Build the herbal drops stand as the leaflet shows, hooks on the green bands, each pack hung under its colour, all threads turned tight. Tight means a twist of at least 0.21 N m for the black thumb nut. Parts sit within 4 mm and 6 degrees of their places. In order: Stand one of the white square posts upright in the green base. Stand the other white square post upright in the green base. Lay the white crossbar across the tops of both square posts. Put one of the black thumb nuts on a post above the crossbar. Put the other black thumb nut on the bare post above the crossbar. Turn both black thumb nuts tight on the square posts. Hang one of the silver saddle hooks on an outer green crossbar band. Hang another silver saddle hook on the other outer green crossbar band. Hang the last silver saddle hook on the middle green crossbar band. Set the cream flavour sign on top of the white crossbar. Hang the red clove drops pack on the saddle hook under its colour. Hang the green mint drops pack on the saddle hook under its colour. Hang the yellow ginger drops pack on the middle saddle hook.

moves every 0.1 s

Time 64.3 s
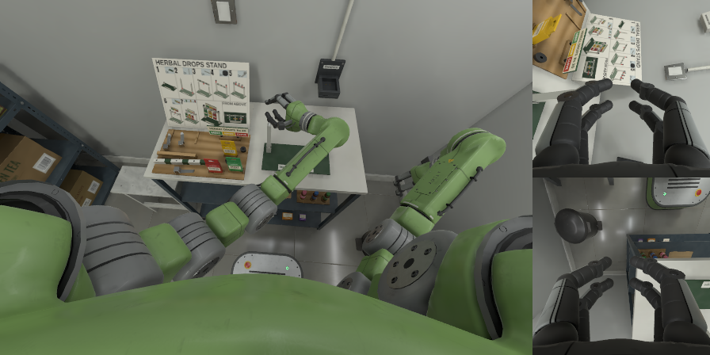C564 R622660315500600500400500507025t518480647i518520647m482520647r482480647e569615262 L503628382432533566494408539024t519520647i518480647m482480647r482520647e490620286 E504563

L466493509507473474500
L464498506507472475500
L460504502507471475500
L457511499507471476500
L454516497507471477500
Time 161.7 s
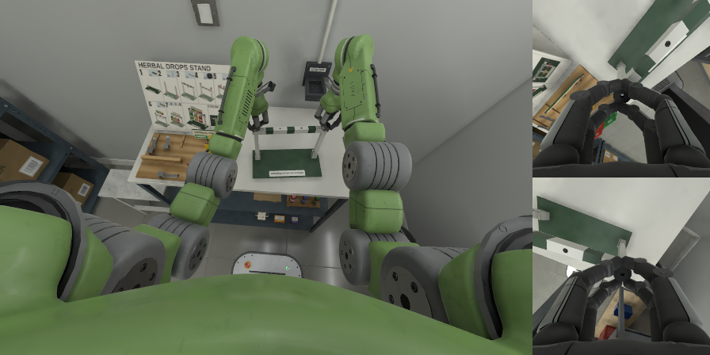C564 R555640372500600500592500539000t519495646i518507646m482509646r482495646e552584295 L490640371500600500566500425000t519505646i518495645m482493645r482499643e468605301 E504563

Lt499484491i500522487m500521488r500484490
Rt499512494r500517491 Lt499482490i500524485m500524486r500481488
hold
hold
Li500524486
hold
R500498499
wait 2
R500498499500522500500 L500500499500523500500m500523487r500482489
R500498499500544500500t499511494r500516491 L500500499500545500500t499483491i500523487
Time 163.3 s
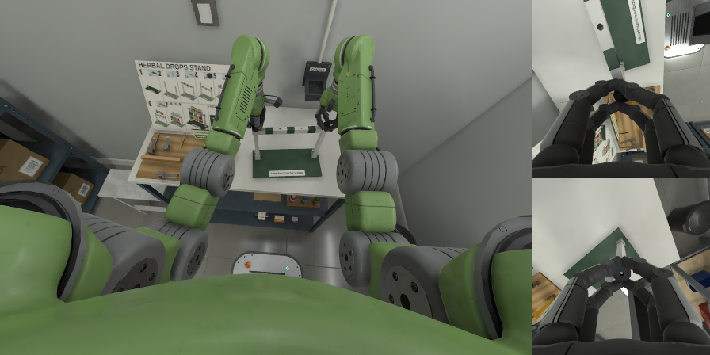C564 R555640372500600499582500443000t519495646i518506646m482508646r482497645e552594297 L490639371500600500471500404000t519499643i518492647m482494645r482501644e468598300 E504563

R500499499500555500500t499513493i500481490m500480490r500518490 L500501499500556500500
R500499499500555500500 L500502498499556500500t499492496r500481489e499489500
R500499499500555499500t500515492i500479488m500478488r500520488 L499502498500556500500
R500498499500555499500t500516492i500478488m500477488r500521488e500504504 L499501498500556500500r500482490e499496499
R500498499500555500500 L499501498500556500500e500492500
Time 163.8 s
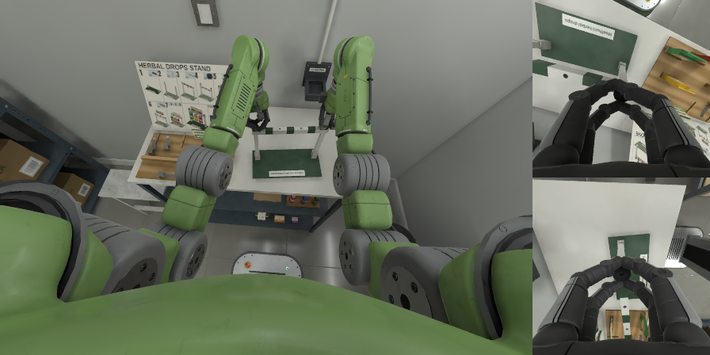C564 R555640372500600500487500401000t519495646i518506646m482508646r482498645e552599298 L490640371501600500401501483000t519496641i518491647m482493646r482501643e467594298 E504563

R500499499500556500500e500501503 L498502499500556501500e500494501
R500499499500556500500e500499502 L498502499500555500500e500499502
R500499498500555500500t499516491m500476487r500520488e500498501 L499501498500555500500e500503502
R500499498500555500500t499517491i500479488 L499501498500556500500
R501498499500556500500 L498502499500556501500
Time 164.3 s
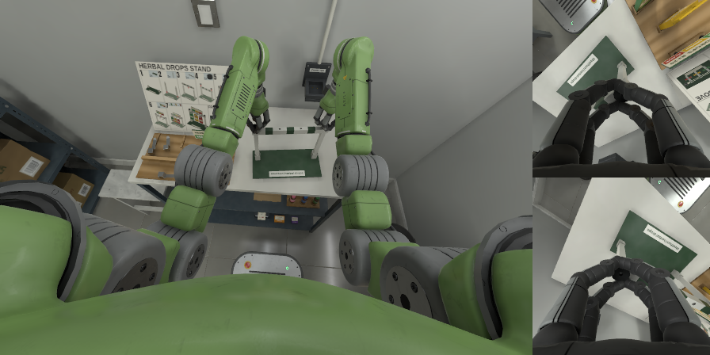C564 R555641372500600500410500456000t519495646i518501644m482508646r482501644e552601298 L490640371501600500433500574000t519496641i518490648m482493646r482502644e467593298 E504563

R500499499500556500500 L498501499500556501500e500496501
R500499499500556500500 L499501499501556500500
R499500498500556500500e500505504 L499501499500556500500e500502501
R500501498500556500500e500500501 L499501500500556500500i500527485e500503502
R500502499500556500500i500485492m500473486r500514491e500499499 L499501500500555500500e500503502
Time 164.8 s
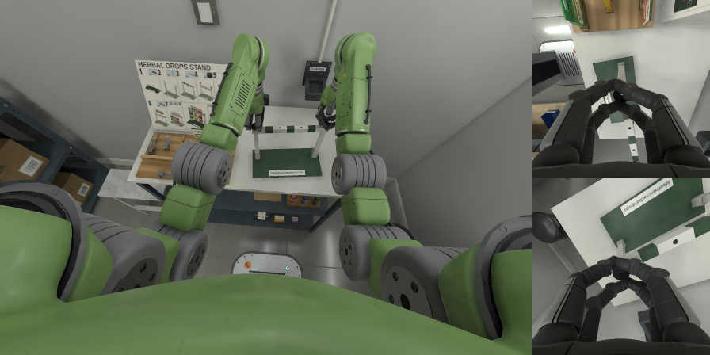C564 R555639373500600500415500552000t519490648i518498642m482512647r482505642e552602300 L490639371500600500527500596000t519496641i518491647m482494645r482501643e467590298 E504563

R500502499500556500500 L500501500500555500500
R501503498500556500500m500471485e500505502 L500501499500556500500e500501501
R500503498500555500500e500503501 L500501499500556500500e500504502
R500503498500555500500i500485491 L501501499500556500500
R500503498500556500500 L501501500500556500500
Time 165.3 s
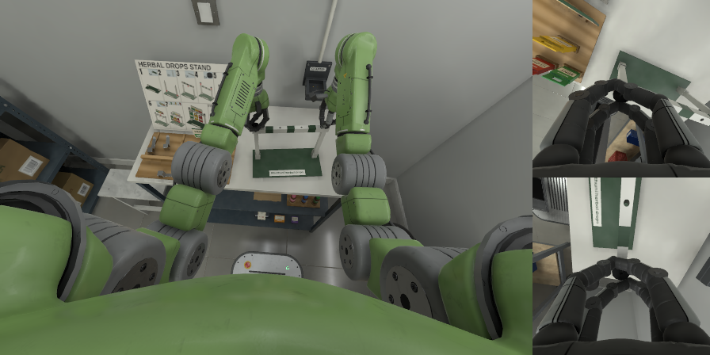C564 R555638373500600500497500600000t519492647i518498643m482513647r482505642e552603301 L490639371500600500596500529000t519496641i518491648m482494646r482501644e467590298 E504563

R500503498499556500500 L500501500500556500500
R500503498499556500500e500491498 L500502498500556500500e500507502
R500503498500552500500 L501502499500552500500
R500503498500533500500 L502501499500533500500
R499503497499513500500 L500501499500513500500
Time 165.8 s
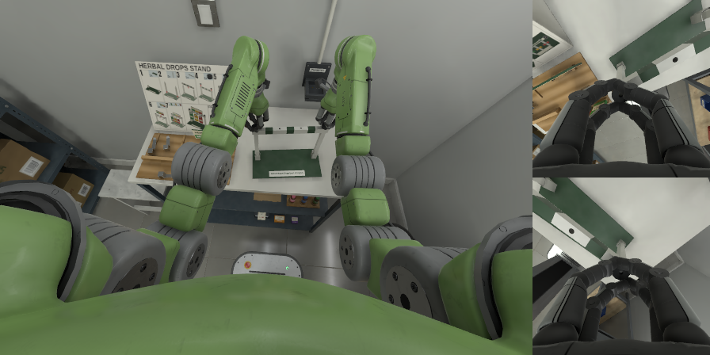C564 R555640373499600500575500566000t518492647i518499643m482512647r482504642e552604300 L490640371500600500583500445000t519496641i518490648m482494646r482502644e467590298 E504563

R500503498
Li500528484
R500500499500500500500 L500500500500500500500r500480489
R500500499
L500500499
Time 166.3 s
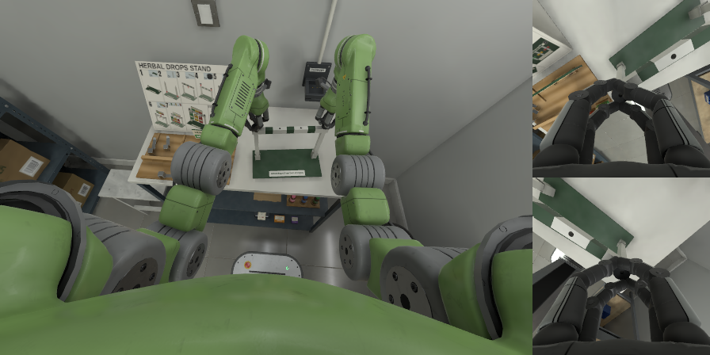C564 R555640373500600500577500563000t518492647i518500643m482510647r482503642e552603300 L490640371500600500582500442000t519496641i518489648m482493646r482503644e467590298 E504563

hold
hold
R500499499500500500500 L500499499500500500500
Ri500484491m500473485r500515491 Li500528484
Rt500519489i500485491m500474485r500514491 Lt499495497i500527484m500521487r500481489
Lt499496497r500482489
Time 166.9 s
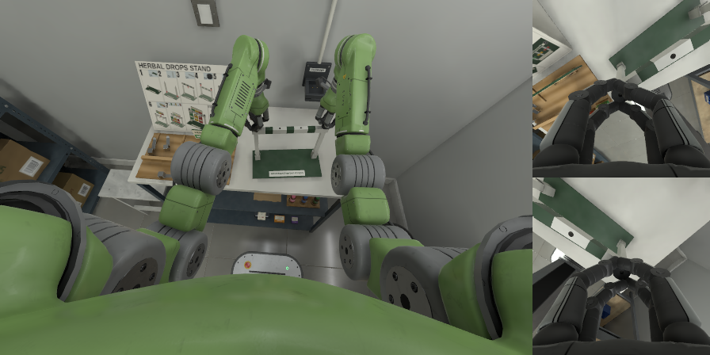C564 R555640373500600500577500563000t518492647i518501643m482511647r482502642e552603300 L490640371500600500581500442000t519496641i518490648m482492646r482502644e467590298 E504563

Rt500518490i500486491m500475486r500513491 Lt499496496i500526485m500520487
R500500498500499500500t500514491i500489493m500479488r500510493 L500500498500499500500t499499498i500522487m500517489r500486491
R501502497500498500500t500500496i500505499m500494494r500494499 L500501498500498500500t500512502i500506495m500502496r500502498
R501503497500497499500t500482500i500524504m500514500r500474504 L500502498500497500500t500529505i500485500m500483501r500522503
R500502498500497499500t500475500i500532505m500523501r500466505 L500501499500497500500t500534505i500476501m500475502r500530503
R500501498500497500500t500479501i500532506r500469505 L500500499500497500500t500526504i500476502m500477503r500528504
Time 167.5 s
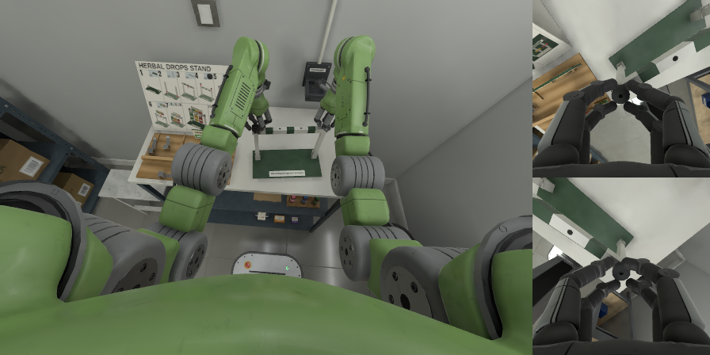C564 R555640373500600500575500566022t519478647i518516644m482519646r482484644e552604300 L490641371500600500584500445023t519521644i518481647m482481646r482517645e467591298 E504563

R500500499500497500500t500490500i500519502m500513501 L500499499500497500500t500511501i500486500m500487501r500515501
R500499499500490500500i500505500r500495500 L499500499500494500500t500502501i500496499m500496500r500504500
R499500499500475500500t500501500i500499500m500500499 L499500498500487500500
R499500498500462500500i500497500r500502500 L499500498500480500500t500498501i500501500m500501500r500498500
R499499498500454500500t500502500m500499500r500502500 L499500498500475500500i500501500
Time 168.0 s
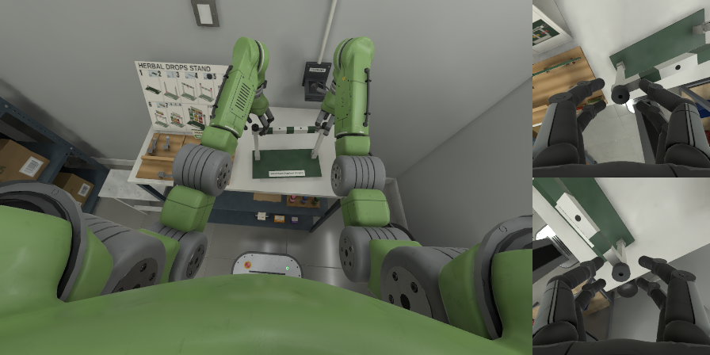C564 R555641372500600500556500583048t519468647i518532646m482531647r482467646e552603299 L490641370500600500591500458047t519531646i518469647m482469647r482532646e467592298 E504563

R500499498500451500500i500498500m500499500r500502500 L499500499500472500500
R500500499500450500500 L500499499500471500500i500501500m500501500
R500499499500450500500 L500499499500471500500i500501500
R500499499500450500500m500499500r500501500 L500500499500471500500t499499500i500502499m500501500r500499500
R500499498500450500500t500501500i500499500r500502500 L499500498500471500500m500501500
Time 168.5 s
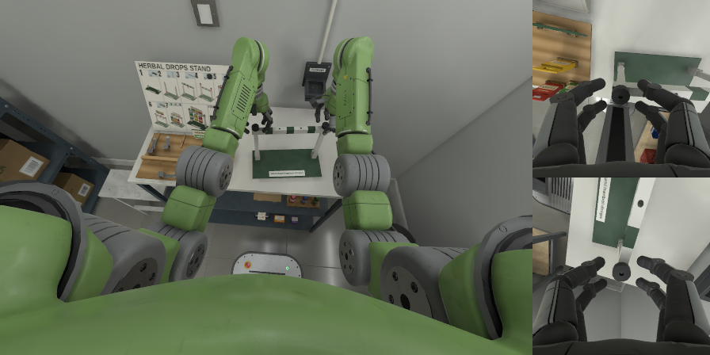C564 R555641373500600500462500592044t519470647i518530646m482530647r482469646e552599298 L490641371500600500599500513044t519530646i518470647m482470647r482530646e467595298 E504563

R499499498500450500500m500499500 L499499498501471500500
R499499498500450500500m500499500 L499499498500471500500
R499499499500449500500 L500499499500471500500
R500499499500449500500 L500499499500471500500
R500499499500450500500 L500500499500471500500
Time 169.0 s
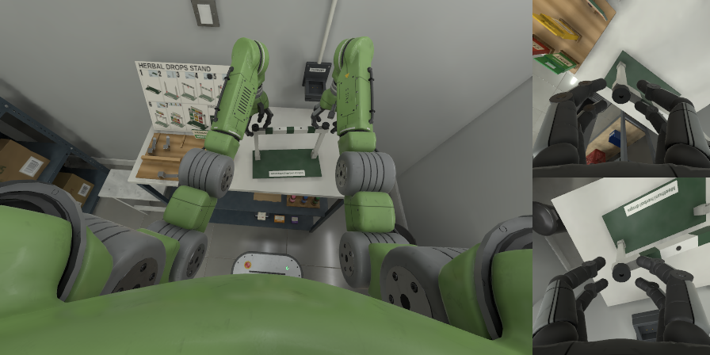C564 R555641373500600500403500526043t519471647i518529646m482529647r482471646e552595297 L490641371500600500579500562042t518529646i518471646m482471647r482529646e467598299 E504563

R500500498500450500500 L499500499500471500500
R499499498500450500500 L499499499500471500500
R500499499500450500500 L499499498500471500500
R499499499500450500500e500494501 L500499499500471500500
R498499499500450500500e499499502 L501500499500471500500e501499502
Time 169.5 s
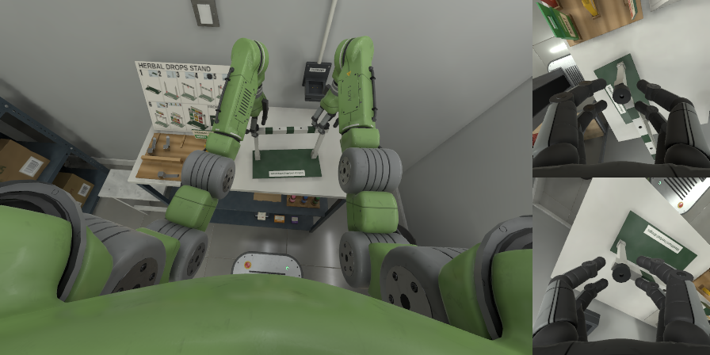C564 R555641373500600500420500439043t519471647i518529646m482529647r482471646e552591296 L490641371500600500536500593042t518529646i518471646m482471647r482529646e468601300 E504563

R496499500500449500500 L504499499500471500500
R494499500500449500500e497501503 L506499498500471500500e503497502
R492500498500450500500e497503501 L507499500500471500500e504498503
R492499496501450500500e497502499 L506499501500471500500e504500505
R494499493500450500500e497500496 L506499503500471500500e502500504
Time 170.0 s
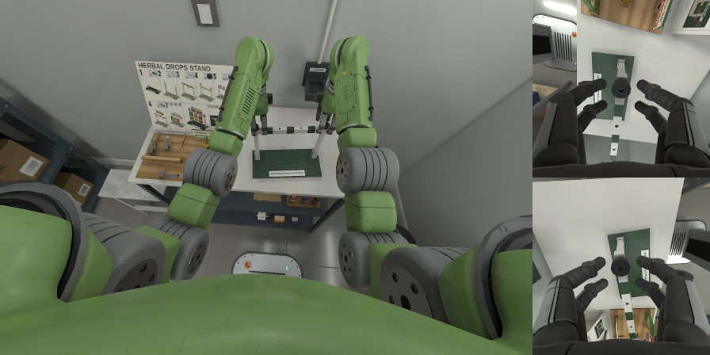C564 R553641373500600500490500400043t519471647i518529646m482529647r482471646e551591296 L493641371500600500489500599042t518529646i518471646m482471647r482529646e469600300 E504563

R495499492500459500500 L504500503500476500500e504501506
R497499495500478500500 L502498501500487500500e502500505
hold
hold
R500499499500500500500
hold
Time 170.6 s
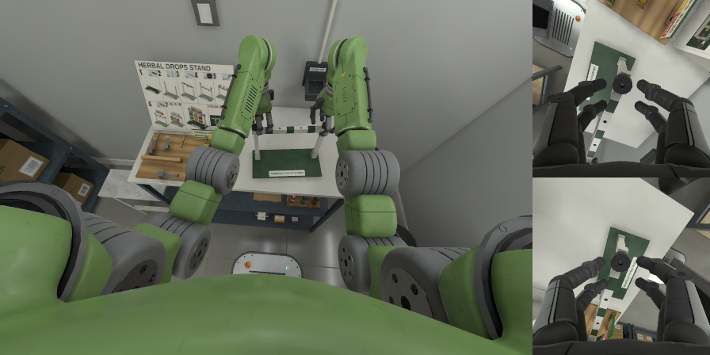C564 R551640371500600500537500407043t519471647i518529646m482529647r482471646e550590294 L494640372500600500463500593042t518529646i518471646m482471647r482529646e470600302 E504563

hold
Rt500505500i500496500m500495500r500504500 Lt500495500i500504500m500505500r500495500
hold
Rt500505500i500496500m500495500 Li500504500m500505500
Rt500505500i500496500m500495500r500504500 Lt500495500i500504500m500505500r500495500
Rt500505500i500496500m500495500r500504500 Lt500495500i500504500m500505500r500495500
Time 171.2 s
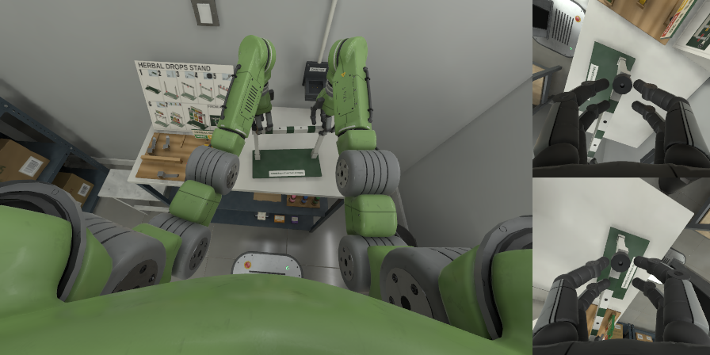C564 R551640371500600500537500407032t519477647i518525646m482524647r482475646e550590294 L494640372500600500463500593032t518524646i518476646m482476647r482524646e470600302 E504563

Rt500505500i500496500m500495500 Li500504500m500505500
Rt500505500i500496500m500495500r500504500 Lt500495500i500504500m500505500r500495500
Rt500501500i500496501m500495500r500504501 Lt501500500i500504500m500505500r500495500
Ri500499501m500495500 Li500499500m500505500
Rt500499500i500501500m500495500r500504501 Lt500501500m500505500r500495500
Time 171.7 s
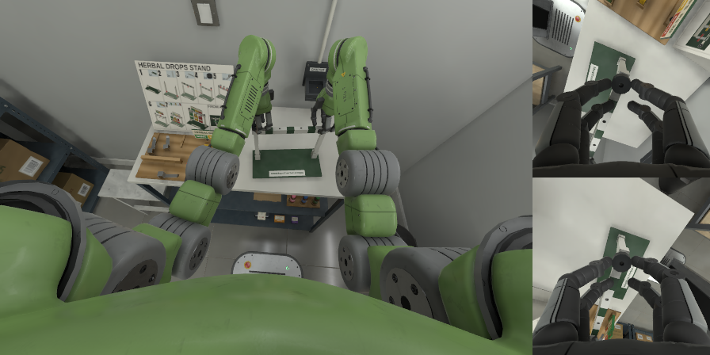C564 R551640371500600500537500407025t519480647i518521647m482517647r482481647e550590294 L494640372500600500463500593026t519521647i518479647m482483647r482517646e470600302 E504563

Rm500495500r500505500 L500500499m500505500r500495500
Rm500495500r500506500 Lm500505500
Rm500495500r500506500 Lm500505500r500495500
Rm500495500r500506500 Lm500505500r500495500
Rm500495500r500506500 Lm500505500r500495500
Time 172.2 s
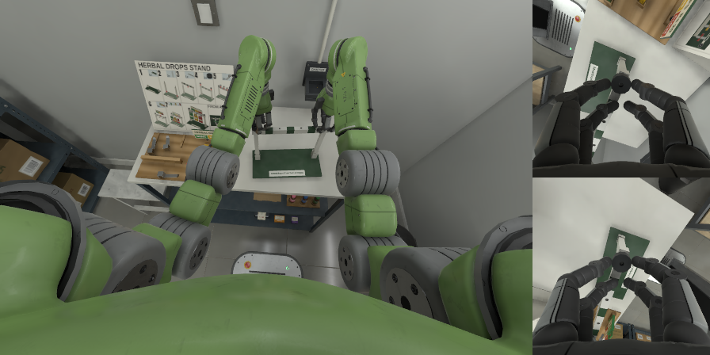C564 R551640371500600500537500407027t519480647i518522647m482510647r482488647e550590294 L494641372500600500463500593027t518521647i518478646m482490647r482511647e470600302 E504563

Rm500495500r500506500 Lm500506500r500495500
Rm500496500r500506500 Lr500495500
Rt500511496i500485495m500486493r500514493 Lt500494498i500507498m500507496r500493497
Rt500523490i500469486m500472481r500529481 Lt500481493i500525491m500523486r500477487
Rt500532483i500458475m500461468r500539468 Lt500471486i500539480m500536473r500464474
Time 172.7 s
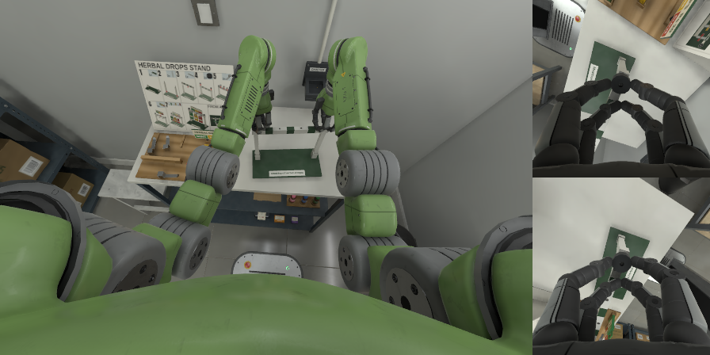C564 R551641371500600500537500407022t519482646i518520646m482505646r482494646e550590294 L494641372500600500463500593022t518518646i518480646m482495646r482506646e470600302 E504563

Rt500530484i500459476m500462470r500538470 Lt500470484i500542476m500539470r500461470
Rt500530484i500459476 Lt500470484
hold
hold
R499499498 L500498497500508500500
L500499496500515500500
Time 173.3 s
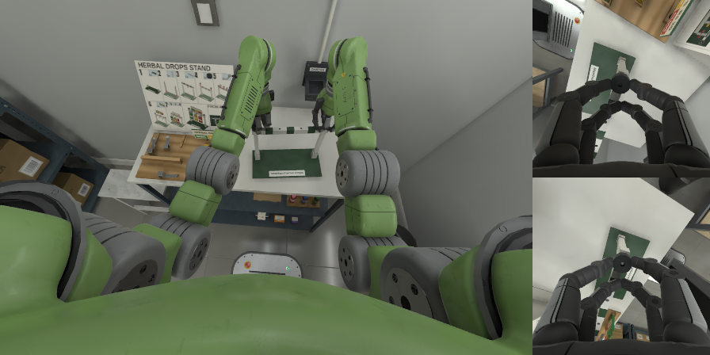C564 R551641371500600500537500407020t518484646i518520646m482504645r482495645e550590294 L494641372500600500469500595020t519517646i518481646m482496645r482505645e470600301 E504563

L500499496500518500500
L499499496500519500500
L498499496500519500500
L497499496500518500500
L496499497500512500500
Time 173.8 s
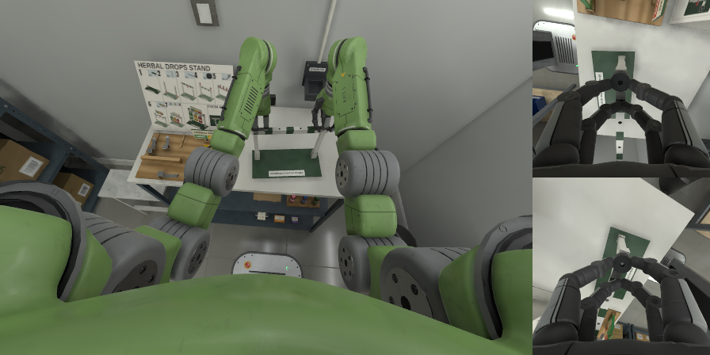C564 R551641371500600500537500407020t518483646i518519646m482504645r482495645e550590294 L495641370501600500500500600018t519515645i518481646m482496645r482505645e469598300 E504563

hold
hold
L496499498501504501500
L496499498501507501500
L495499498500509500500
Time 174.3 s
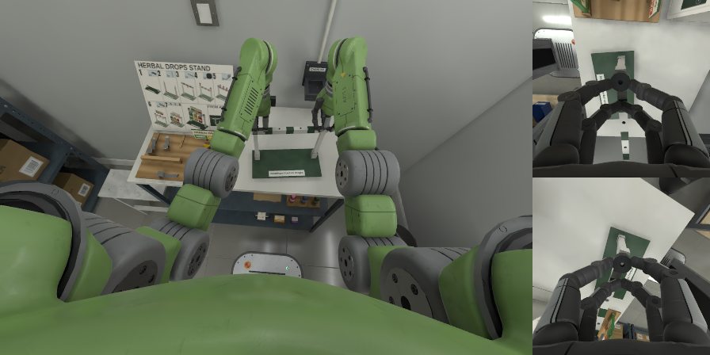C564 R551641371500600500537500407020t518483646i518519646m482504645r482495645e550590294 L495641370500600500507500600018t519515645i518481646m482496645r482505645e469598299 E504563

L495499498500509500500
L495499498500509501500
L495499498500509501500
hold
hold
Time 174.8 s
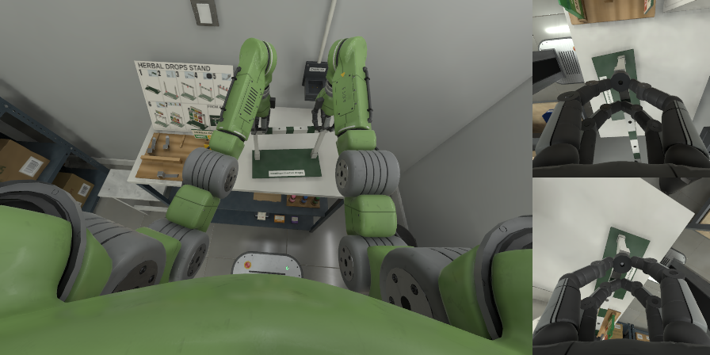C564 R551640371500600500537500407020t518483646i518519646m482504645r482495645e550590294 L495641369500600500519500598019t519516646i518481646m482496645r482505645e469598299 E504563

hold
R499500499500508500500 L496499500501495500500
R499500500500515500500 L496499501501490500500
R499500501500518500500 L496499501
R497500501500519500500 L496499500500497501500t499473485i501541475
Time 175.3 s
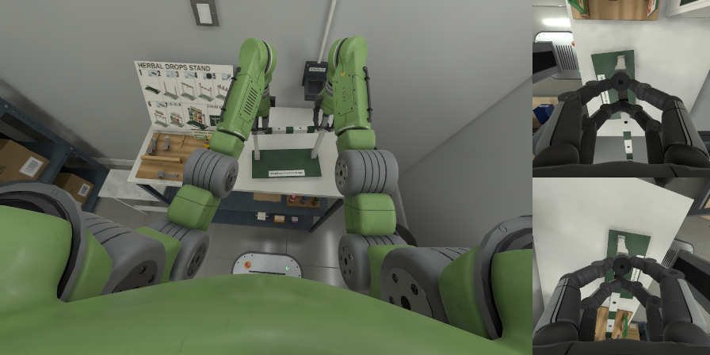C564 R551641372500600500518500402018t518484646i518518645m482504645r482495645e549591295 L495641370501600500510500600018t519516645i518481646m482496645r482505645e469598299 E504563

R497499501500519500500
R497500501500517500500
R496500500500511500500 L496499499500501500500i501540475
R496500499500505500500 Li501540476
L497499499
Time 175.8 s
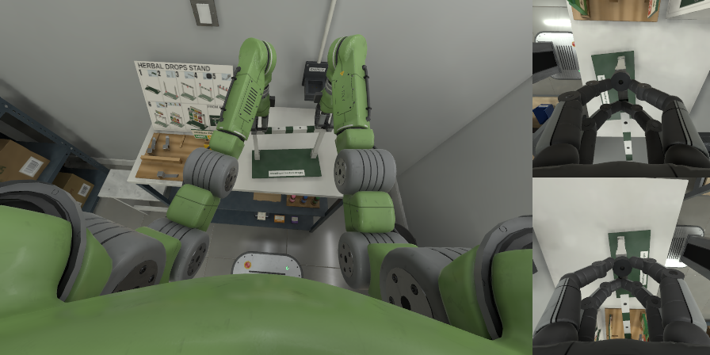C564 R551640373500600500498500400017t518485645i518518645m482504645r482495645e549592296 L494641370500600500509500600018t518516645i518482645m482496645r482505645e469598299 E504563

hold
R498499499500500500500
hold
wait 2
R498499498500500500500
hold
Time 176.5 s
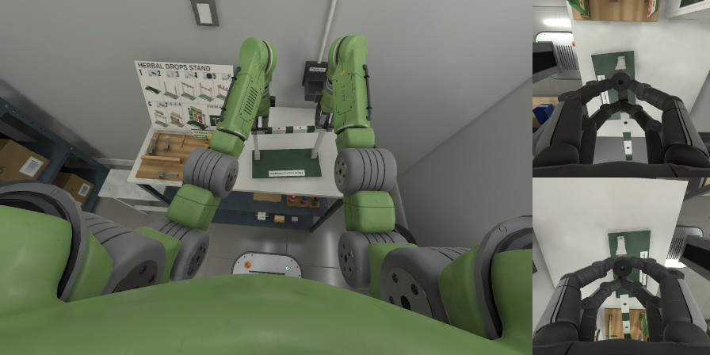C564 R551640373500600500499500400017t518485645i518518645m482504645r482495645e550592296 L495641370500600500509500600018t518516645i518482645m482496645r482505645e469598299 E504563

R498499499m500463471r500537471 Lm500537471r500463471
Rm500464471r500536471 Lm500536471r500464471
R498499499500500500500t501527485m500465471 Li500540475
Rr500535471 Lr500465472
Rm500466472r500534472 Lm500535471r500466472
Rm500467472 Lm500534471
Rm500468473r500533473 Lm500533471r500467472
Rt500516493i500476490m500483488r500518488 Lt500484493i500524489m500517487r500482487
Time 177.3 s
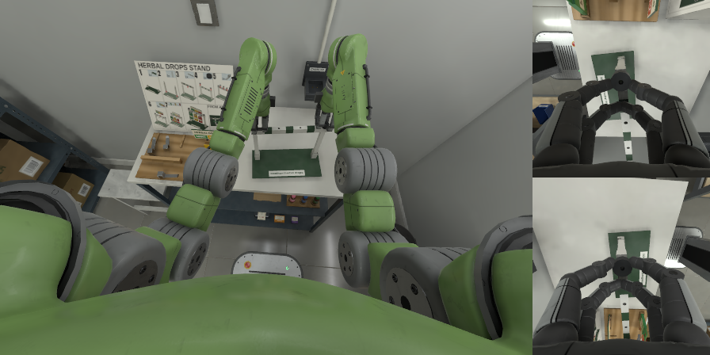C564 R551640373500600499499500400017t518485645i518518645m482504643r482495644e550592297 L495641370500600500509500600018t518516645i518482645m482496643r482505643e469598299 E504563

Rt500502500i500497500m500504500r500496500 Lt500498499i500503499m500496500r500504500
Rt500499500i500501500m500507501r500492501 Lt500501500i500499500m500493502r500508502
Rt500499500i500501500m500508502r500492502 L497499499t500501500i500499500m500492502r500508502
Rt500499499i500501499m500506501r500494501 Lt500501500i500499500
Rt500498500i500502500 Lt500502500i500499500m500497501
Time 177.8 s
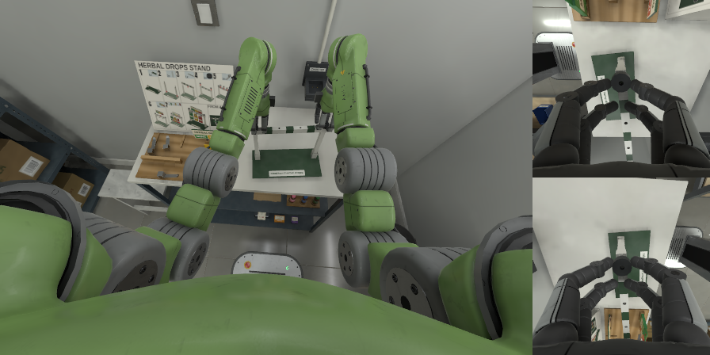C564 R551640373500600500499500400023t518482646i518521646m482512644r482486645e550592297 L494641370500600500509500600025t518519646i518478646m482488645r482513645e469598300 E504563

Rt500492500i500508500m500511501r500489501 Lt500508500i500492500m500490501r500511501
R499499498t501488501i500511501m500515502r500486502 Lt500511500i500489500m500485501r500514501
Rt501491501m500514502 Lt500508500i500492500m500486501
Rt501498500i500503501 Lt500502500i500498500m500491501r500507501
Rt500502500i500498500r500498500 Lt500497501i500503501
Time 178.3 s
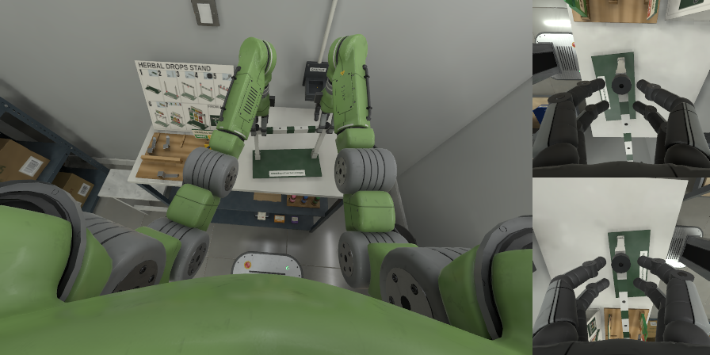C564 R551640373500600500499500400043t519472647i518531647m482527646r482473647e550592297 L494641370500600500509500600043t518529646i518470646m482473646r482527646e470598299 E504563

Ri500496500m500501500 Lt500497500i500504500
R500499499i500496500 Li500504500
Lm500501500r500499500
Li500501500
R499500499500503500500m500499500
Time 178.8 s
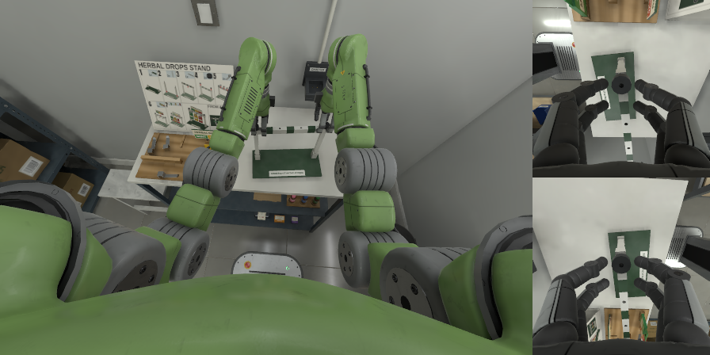C564 R552640373500600500498500400037t518474647i518526647m482527646r482473646e550592297 L494641370500600500509500600036t518526646i518474646m482473646r482527646e469598299 E504563

R498500499500510500500r500501500 L500499498500502500500r500499500
R497500500500515500500 L500499498500503500500
R498500501500516500500 L500499498500504500500
R499500501501512500500
R500500500501506500500
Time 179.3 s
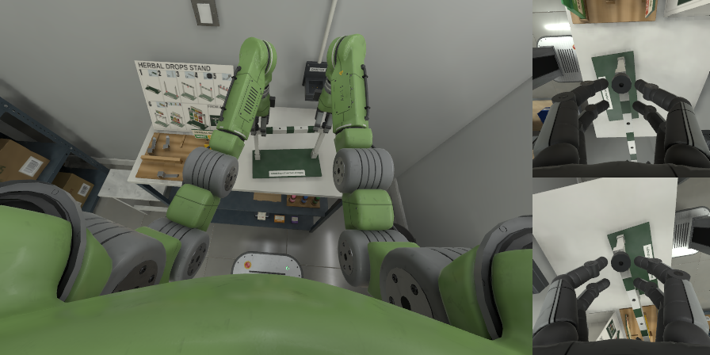C564 R551641374500600500476500403036t518474647i518526647m482526646r482474646e550593298 L495641370500600500514500599036t518526646i518474646m482474646r482526646e470598299 E504563

R500499499500502500500
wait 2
Rt500502500i500498500m500498500r500502500 Lt500499500i500502500m500502500r500498500
Rt500505500i500495500m500496500r500505500 Lt500496500i500505500m500505500r500495500
Rt500505500m500496500
Rt500505500i500495500m500496500r500505500 Lt500496500i500504500m500505500r500495500
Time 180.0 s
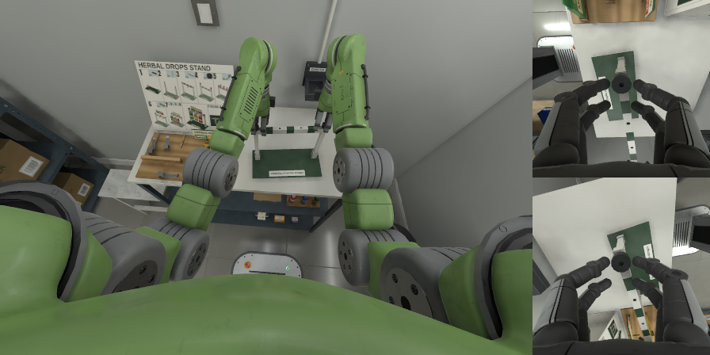C564 R551641374500600500475500403029t518478647i518523647m482523646r482477646e550593298 L495640370500600500514500599030t518523646i518477646m482477646r482523646e470598299 E504563

Rt500505500i500495500m500496500r500505500 Lt500496500i500504500m500505500r500495500
Rt500505500i500495500m500496500r500505500 Lt500496500i500504500m500505500r500495500
Rt500501500i500498500m500496500r500505500 Lt500496500i500505500m500505500r500495500
Ri500500499m500496500r500505500 Lt500501500i500499500m500505500r500495500
Rt500499499m500496500r500505500 Li500499500m500505500r500495500
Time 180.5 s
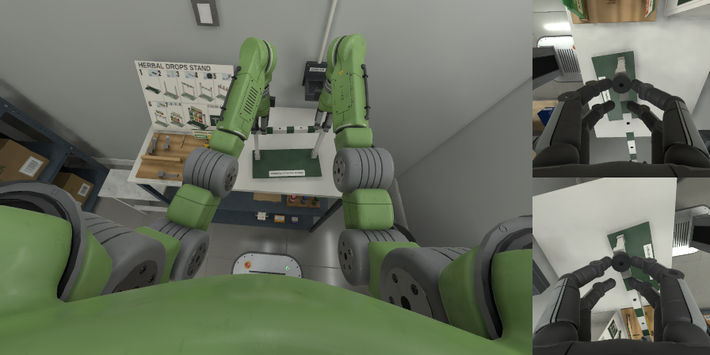C564 R551640374500600500475500403024t518480647i518520647m482518646r482484646e550593298 L495640370500600500514500599024t518520647i518480647m482484646r482516646e470598299 E504563

Rm500496500r500505500 Lm500505500r500495500
Rm500496500r500505500 Lm500505500r500495500
Ri500501500m500496500r500505500 Lm500505500r500495500
Rm500496500r500505500 Lm500505500r500495500
Rm500496500r500505500 Lm500505500r500495500
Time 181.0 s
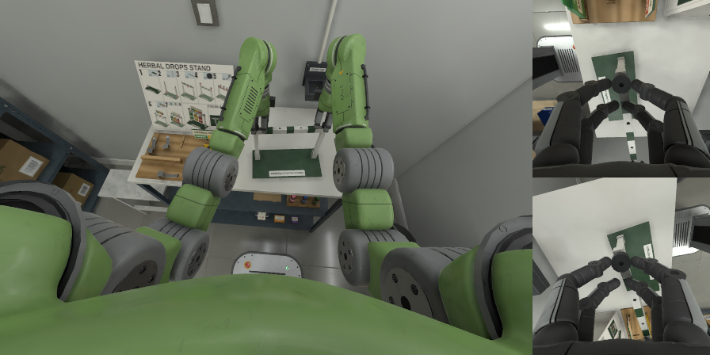C564 R551641374500600500475500403026t518479646i518521646m482512646r482491647e550593298 L495640370500600500514500599026t518521646i518479647m482491647r482509647e470598299 E504563

Rm500496500r500505500 Lm500505500r500495500
Rm500496500 Lt500490497i500515495m500513494r500487494
Rm500496500 Lt500499500i500502500m500502500r500498500
Rm500495500 Lt500499500i500503499m500504498r500496498
Rt500504499i500495499m500494498r500507497 Lt500487495i500520492m500521489r500480489
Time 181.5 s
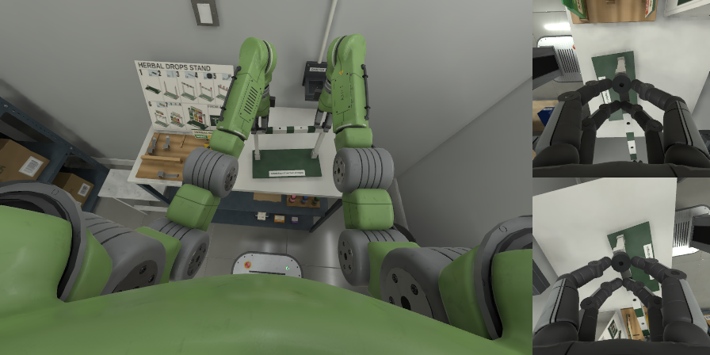C564 R551641374500600500475500403026t518480646i518521646m482508647r482494647e550593298 L495640370500600500514500599024t518520646i518480647m482493647r482506647e470598299 E504563

Rt500516494i500477491m500478488r500523487 Lt500475488i500535481m500535476r500465476
Rt500526488i500463481m500465476r500537474 Lt500470484i500542474m500541468r500459468
Rt500529484i500460476m500461470r500540468 Li500541475m500540469r500460469
Rt500530484i500460476m500461470r500540468
hold
Rt500529485
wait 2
L499499498500506500500
